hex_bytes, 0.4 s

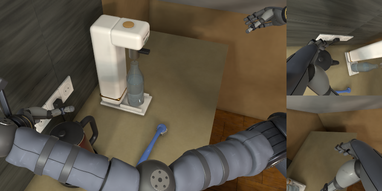R 399 507 872, -76 64 10, 27 17 95, 96, tips 15 -12 123, 21 106 124, 4 106 125, -13 107 122, -28 104 102. L -235 517 456, 61 43 67, 78 -49 -39, 96, tips 15 37 106, 21 -130 107, 4 -130 108, -13 -131 105, -30 -124 85. Camera 932, 0 71 70, 100 0 0

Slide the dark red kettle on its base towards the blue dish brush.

8007FF80180080080000080080080080080080080080080080080080080080080049355583F7C59B1A51000800800800800800800800800800800800800800800800
